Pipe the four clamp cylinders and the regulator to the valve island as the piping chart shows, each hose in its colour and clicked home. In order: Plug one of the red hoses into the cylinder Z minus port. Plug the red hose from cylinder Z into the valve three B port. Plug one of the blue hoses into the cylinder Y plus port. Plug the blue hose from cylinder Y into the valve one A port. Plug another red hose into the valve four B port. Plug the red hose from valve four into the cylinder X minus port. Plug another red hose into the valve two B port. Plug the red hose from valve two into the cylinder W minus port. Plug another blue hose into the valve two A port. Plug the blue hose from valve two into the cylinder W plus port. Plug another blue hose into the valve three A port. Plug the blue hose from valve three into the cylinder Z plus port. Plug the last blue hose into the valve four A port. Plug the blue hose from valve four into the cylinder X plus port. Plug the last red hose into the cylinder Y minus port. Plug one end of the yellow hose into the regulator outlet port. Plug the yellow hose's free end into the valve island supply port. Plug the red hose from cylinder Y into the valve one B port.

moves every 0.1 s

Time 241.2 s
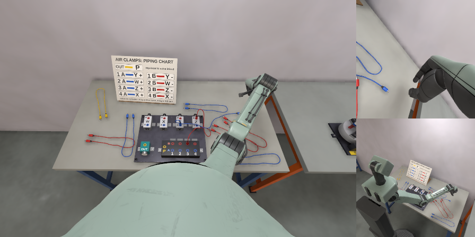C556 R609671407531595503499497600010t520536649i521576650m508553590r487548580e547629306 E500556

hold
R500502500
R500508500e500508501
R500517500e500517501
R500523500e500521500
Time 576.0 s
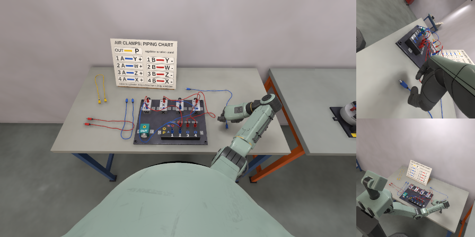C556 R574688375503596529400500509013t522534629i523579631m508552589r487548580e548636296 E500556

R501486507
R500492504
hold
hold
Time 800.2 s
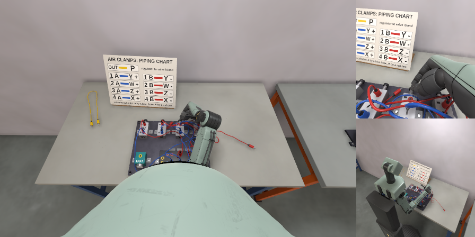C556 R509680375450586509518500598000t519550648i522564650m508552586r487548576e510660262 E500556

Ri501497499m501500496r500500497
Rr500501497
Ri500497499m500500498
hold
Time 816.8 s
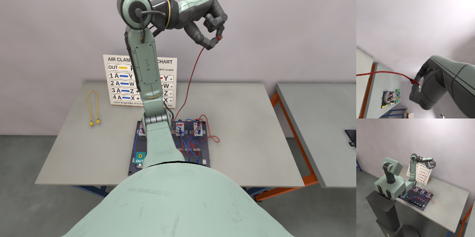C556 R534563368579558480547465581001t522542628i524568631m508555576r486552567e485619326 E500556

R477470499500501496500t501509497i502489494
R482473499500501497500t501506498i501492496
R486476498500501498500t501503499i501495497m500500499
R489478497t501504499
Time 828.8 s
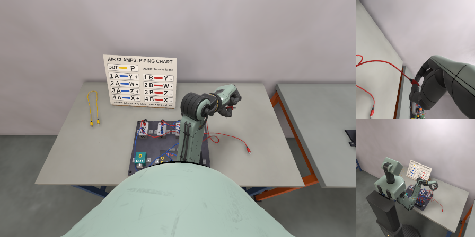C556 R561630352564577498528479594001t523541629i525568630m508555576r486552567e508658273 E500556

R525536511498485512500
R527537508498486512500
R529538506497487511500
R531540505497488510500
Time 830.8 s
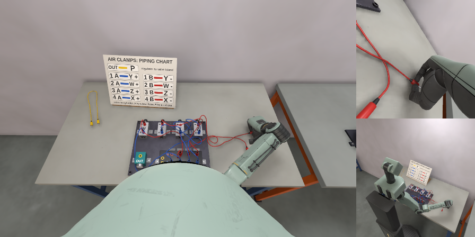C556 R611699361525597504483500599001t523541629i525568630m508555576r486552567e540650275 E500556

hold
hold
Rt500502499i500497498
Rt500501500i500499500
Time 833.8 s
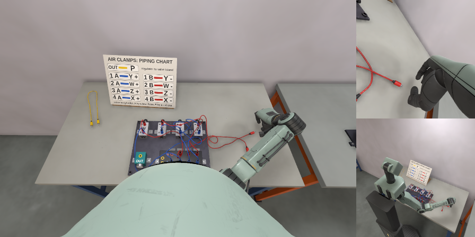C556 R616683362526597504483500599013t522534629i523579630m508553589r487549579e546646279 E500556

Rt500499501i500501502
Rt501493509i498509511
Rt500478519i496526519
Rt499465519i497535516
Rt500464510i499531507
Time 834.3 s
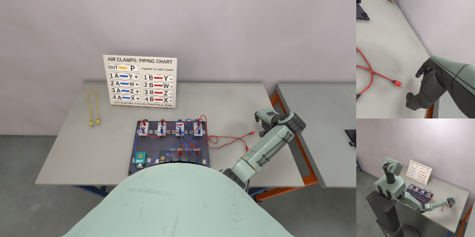C556 R616683362526597504483500599046t522513647i519604649m508553589r487549579e546646279 E500556

Rt497474501i500521499
hold
hold
hold
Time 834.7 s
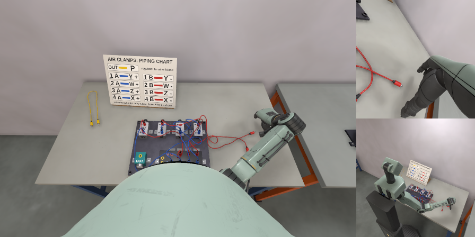C556 R616683362526597504483500599081t520488647i519624649m508553589r487549579e546646279 E500556

hold
R500500500500500499500t500506501i500499500
R499500499501499498500t500510501i500495501
R497501499501499496500t500512501i500493501
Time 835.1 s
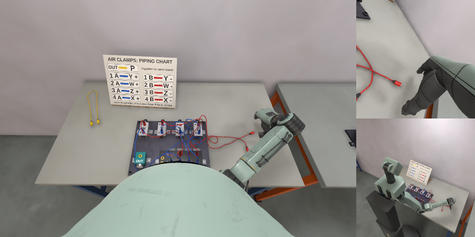C556 R616683362527596505483500598074t520493648i520619650m508553589r487549579e545647278 E500556

R497502499501499495500t500512501i500493500
R496503499501498494500t500511500i500495498
R496503499502498493500t500511500i500497498
R495504499502498493500t500511500i500496499
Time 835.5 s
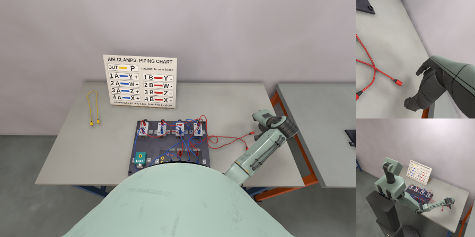C556 R615684362537593508480499598053t520508649i520610650m508553589r487549579e541650275 E500556

R495504498502498493500t500511500i500493500
R496503498502498493500t500511500i500490500
R496503499502498493500t500510500i500489500
R496503499502498493500t500509500i500489500
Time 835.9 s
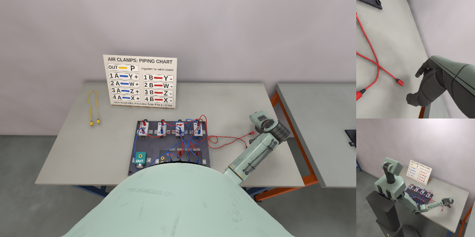C556 R613685362545589512477499597037t520520649i520600650m508553589r487549579e536653272 E500556

R495504498501498493500t500508500i500489500
R495504498502498493500t500508500i500489500
R495504499502498493500t499509500i500489500
R496504499502498493500t500508500i501489500
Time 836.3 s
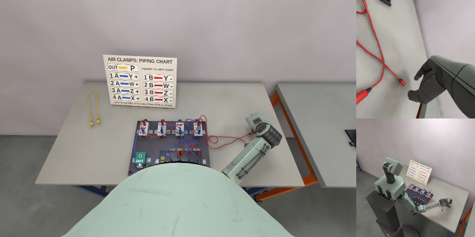C556 R611687361555582516474499596018t519531649i520585650m508553589r487549579e530656268 E500556

R496503498502498493500t500499500i500498500
R496504498503498493500t501506499i501493499m500500498r500500499
R496504498503498493500t500501500i500498500m499500500r500499500
R496504498502498493500t500501500i500499500
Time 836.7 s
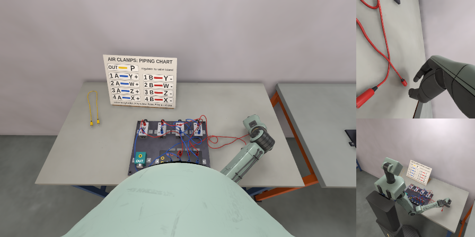C556 R610688360562576520471498596011t520535648i521579650m508553588r487549579e525658264 E500556

R496503499502498493500t500506499i501493499m500500499r500500499
R495504498503498493500t499500500i500499500m500500501r500500501
R496504498503498493500t500501500i500499500
R496505498503498493500t501507499i501494499m500500499r500500499
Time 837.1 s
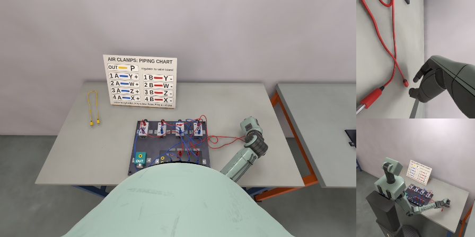C556 R609689360569568525468498595009t519536648i521577650m508552589r487548580e520660260 E500556

R496504499503498493500t500501500i500499500m500500501r500501500
R496505499502499493500t501506498i501493498m500500498r500500498
R496505499503499493500t499495501i499504501m500500501r500500501
R496509498503499493500
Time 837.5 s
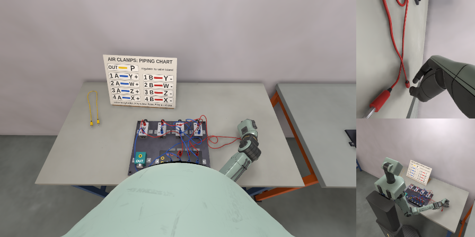C556 R607691359576558530465497594005t520539648i521574649m508552589r487548579e516661256 E500556

R498511498502499494500
R499512499502499495500
R500511500502500495500
R499509500501500496500
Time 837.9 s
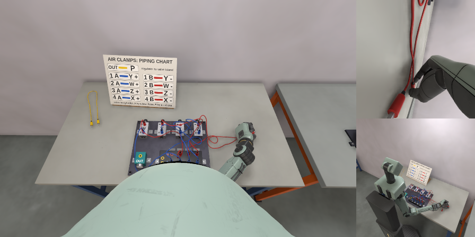C556 R607696359580552532465497594009t519536649i521576650m508552589r487549580e513661254 E500556

R499505500501500498500
hold
Rt501500500
hold
Rt502500500
Rt501502500i500499500
Rt501505500i500496500
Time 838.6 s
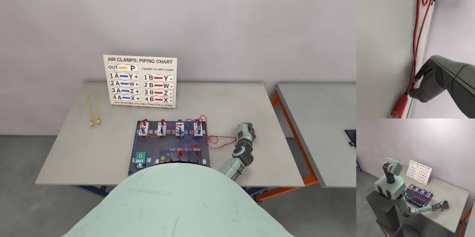C556 R607696359581549532465497594010t518536649i521576650m508552589r487549580e513661253 E500556

hold
Rt501505500i501495500
R500503499t501505500i501494500
Ri501493500
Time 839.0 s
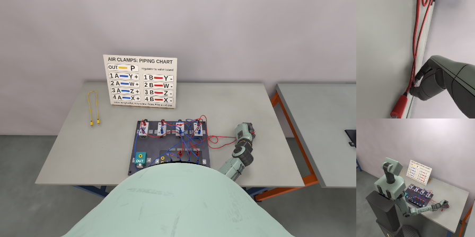C556 R607696359581549532465497593004t519541649i521575651m508552589r487549580e513661253 E500556

Rt501505500i501492499
Rt501500500i501494499
Rt501507497i502488496m500500499r500500499
Rt502515494i503481493m500500496r500500496
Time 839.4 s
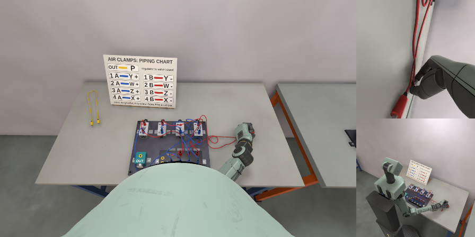C556 R607696359581549532465497593001t519543649i521573652m508552589r487549580e513661253 E500556

Rt502521492i504476491
Rt502520493m500500496r500500496
R500503499m500500496r500500497
R500499499m500500496r500500497
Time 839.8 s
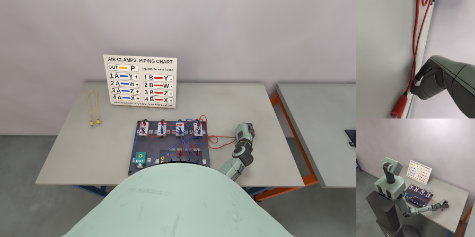C556 R607696359581549532465496593000t519544648i521571651m508553584r487549575e513661253 E500556

R500494499m500500496r500501497
R500485500t502516495i503481493m500500496r500501497
R500479500t501510497i502487496r500501497
R500482500t501508498i502489497m500500497r500501497
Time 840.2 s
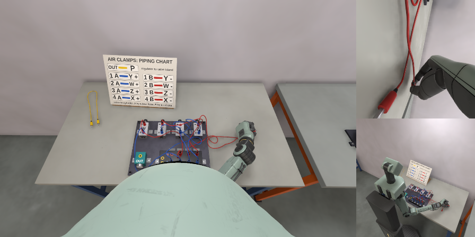C556 R607690359581550532465497593000t519544648i521571651m508553579r487550571e512661253 E500556

R500488500m500500497r500501497
Rm500501497r500501498
Ri501490497r500501498
R500500500
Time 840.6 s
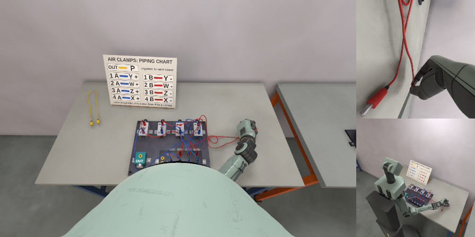C556 R607687359581550532465497594000t519543649i522570651m508554576r487551568e513661253 E500556

hold
hold
hold
R499498500500501500500
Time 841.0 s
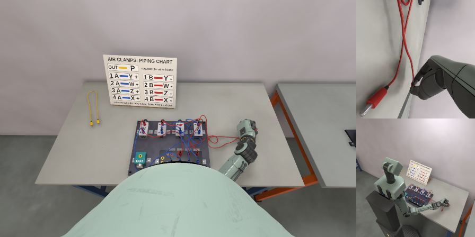C556 R607687359581550532465497594000t519543649i521570651m508554576r487551567e513661253 E500556

R497495501500502500500
R495491501500503500500
R493488502500504500500
R490484502500506501500
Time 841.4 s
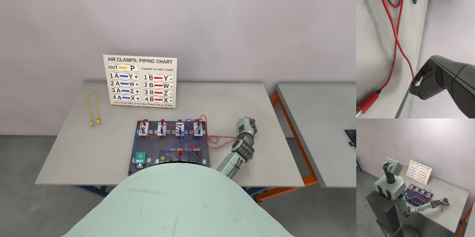C556 R605684359582550528469497595000t519543649i521570651m508554576r487551567e511661253 E500556

R488480503500507501500t502510497
R486477503500508501500
R484474504499510502500
R482472504499511503500
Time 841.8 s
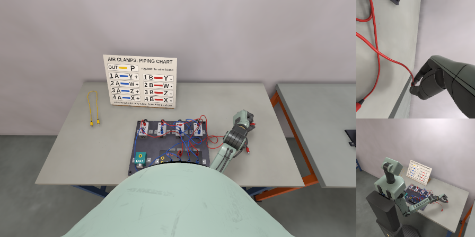C556 R598672360584553515484497599000t520543649i521570651m508554576r487551567e510662254 E500556

R480472505500511504500t501512496i502488496
R478473505500512505500t501514495i502486495
R477472506500512506500t502516494i503484494
R476472507501512507500t502518494i503482493
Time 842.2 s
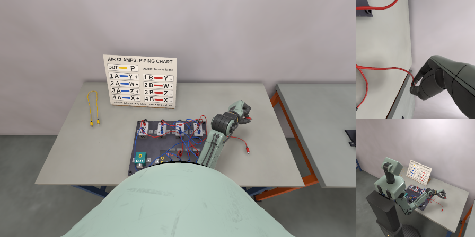C556 R588660362580559501502496600000t520543648i521570651m508554576r487551567e511661260 E500556

R475474507501512507500t502520493i503480492
R474475507501512508500t502521493
R473475507501511509500
R472477507501510510500
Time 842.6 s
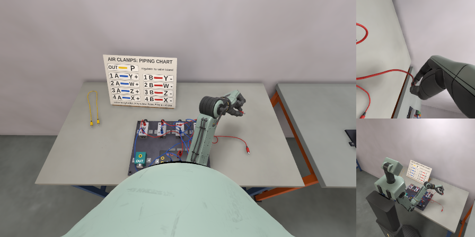C556 R575649364572569489520494598000t519544648i521570650m508554576r487551567e512658271 E500556

R471479508502510511500
R470481508503509512500
R470483508503508513500
R469486508504506514500
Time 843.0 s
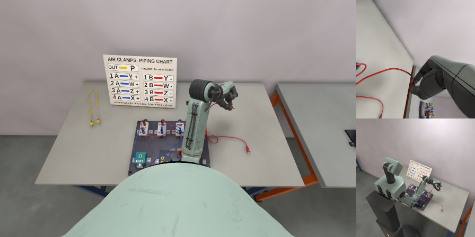C556 R562642367556581485534494594000t519544648i521570650m508554576r487551567e511654284 E500556

R468488508505505514500
R468490508505505515500
R468492507506504516500
R468495506507502517500
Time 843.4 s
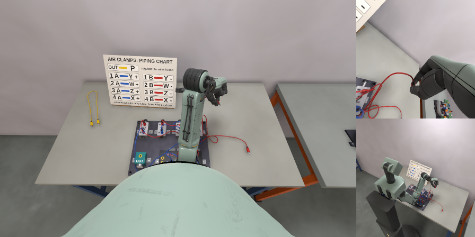C556 R546638370535593490542494591000t519544648i521570650m508554576r487551567e510651291 E500556

R469497504507501517500
R471498502507500517500
R472500501507498518500
R473503500507497519500
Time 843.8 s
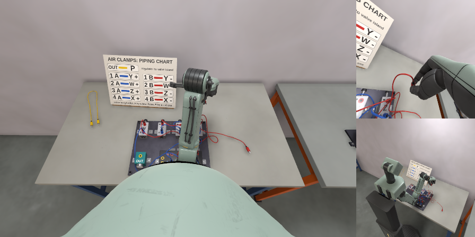C556 R533638372513599500543495590000t519544648i521570650m508554576r487551567e510651291 E500556

R474505499507496519500
R477508497507495519500
R480511496507494518500
R484514495506493517500
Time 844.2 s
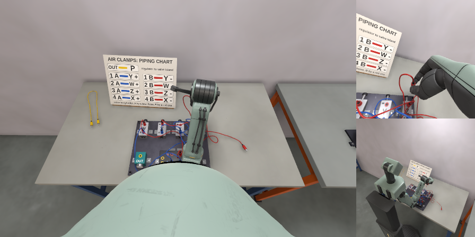C556 R520642371482598511536497593000t519544648i521570650m508554576r487551567e512654284 E500556

R488517494504493516500
R491520494502493515500
R494520494502493514500t502517494i503482494
R498519494501493511500t503519493i504480493
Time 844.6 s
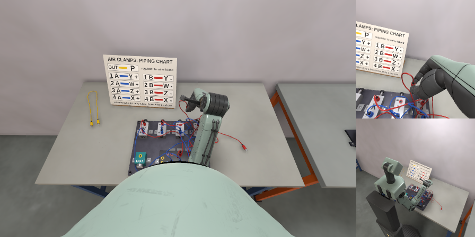C556 R516650368461591510526501596000t519544648i521570651m508554576r487551567e513657273 E500556

R501519494500494508500t503520492i504479492
R502516495500495506500t503520493
R502513496499496505500
R502509497499497503500
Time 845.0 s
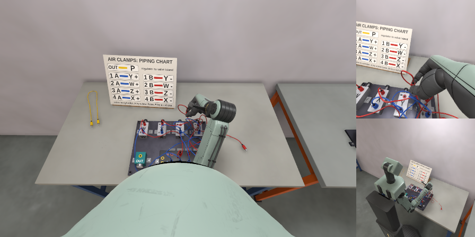C556 R516656366453588507520503598000t520544648i523570651m508554576r487551567e514659269 E500556

R501506498500499502500t502514496i501485495
Rt501509498i500490497m500500499r500501500
R500500499500500500500
R500500500
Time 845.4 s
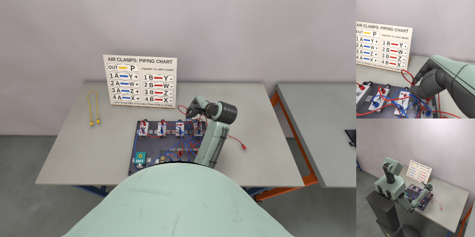C556 R516657365451587506518504598000t520543649i521571651m508554575r487552567e514659268 E500556

Rt502510497
hold
hold
hold
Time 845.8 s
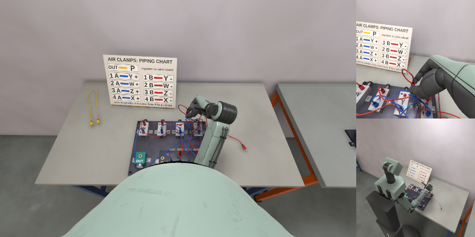C556 R516658365451587506518504598000t521543649i521571651m508554575r487552567e514659268 E500556

R499503500
R497507500
R493513500502499500500
R491518500t500510497i502488496
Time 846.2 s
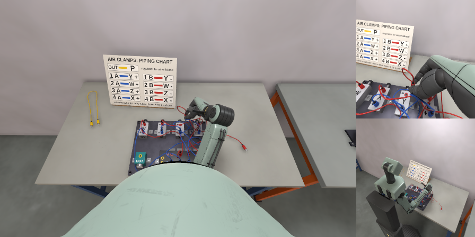C556 R514662365451587507517502598000t521543649i521571651m508554575r487552567e513660265 E500556

R490520500503500501500t500511497i502487496
R490522500503500501500t500510497i502488496
R490522500503500500500t500511497i502487496
R491521501503501500500t500510497i502488497
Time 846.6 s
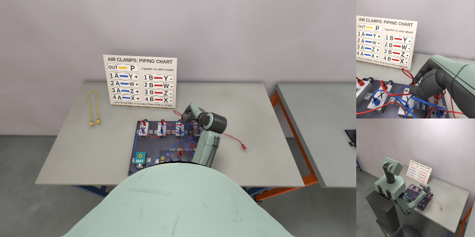C556 R510671366450586510517498598000t520543649i521570651m508554575r487552567e509661258 E500556

R493518500t500511496i502487496
R495515500501500500500t500510497i502488496
R498511500t500511497m500500501
R500506500
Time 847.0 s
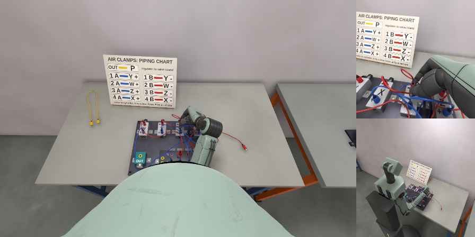C556 R508677366450586511517497598000t520542649i521570651m508554575r487552567e507662254 E500556

hold
hold
R500500500
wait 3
R500501500500500501500
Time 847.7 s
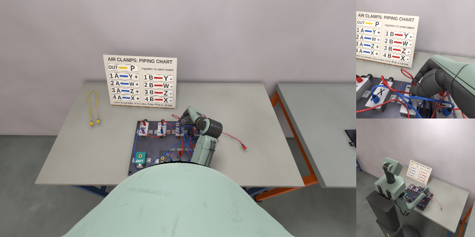C556 R508678366450586511518497598000t520543649i521570651m508554576r487552567e507662254 E500556

R500501501499500501500
R500502501
R500503501499500501500
R500503500
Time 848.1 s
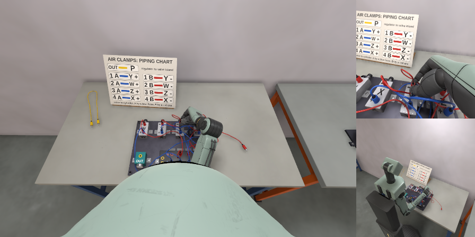C556 R508679366449585510518499598000t520543649i521570651m508554576r487552567e507662254 E500556

R500502500
R500502500
R500502500
hold
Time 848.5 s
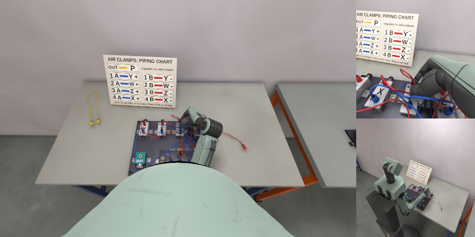C556 R508680366449585510518499598000t519543649i521570651m508554576r487552567e507662254 E500556

R500502500
hold
Rt501513496i502486496
R499501500t502515495i503484495
Rt502517494i503482494
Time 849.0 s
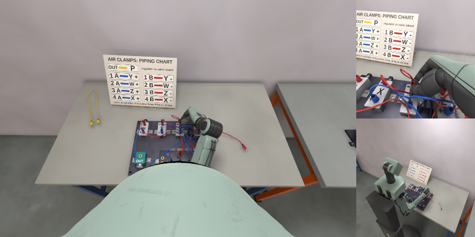C556 R508680366449585510518499598000t519543649i522569651m508554576r487552567e507662254 E500556

Rt502519494i503480493
Rt502521493i503478492
Rt503522492i504478491
Ri504477491
